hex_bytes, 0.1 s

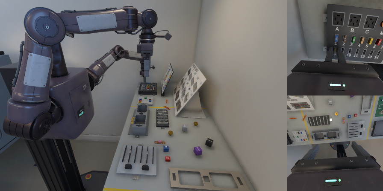R 15 181 652, 0 100 0, -9 0 -100, 110. L 2 490 1330, 1 100 1, -8 1 -100, 14. Base. Camera 536, -1 43 90, 100 2 0

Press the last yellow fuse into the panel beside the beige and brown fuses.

80080080080080080000080780E791800800800DE7800800800
